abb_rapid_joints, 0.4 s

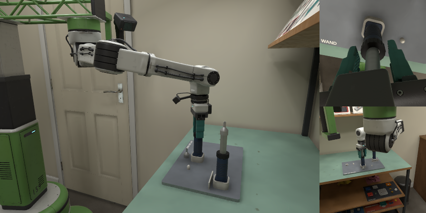R joints 62 89 -102 82 -89 78 -166, 831 -176 129, 0 0 -100, 9 -100 0, 48. Torso joints 478. Base. Camera 733 -966 415, -7 97 -22, 100 7 -1
MoveAbsJ [62.1,88.6,-102.0,81.6,-89.4,77.7,-165.9], vmax, fine, tool0;
g_MoveTo 48.1;
Set_torso [478.4];
Set_base [0.0,0.0,0.0];

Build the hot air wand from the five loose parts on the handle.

MoveAbsJ [62.2,88.6,-102.0,81.7,-89.4,77.7,-166.0], vmax, fine, tool0;
g_MoveTo 33.1;
Set_base [0.1,0.0,0.0];
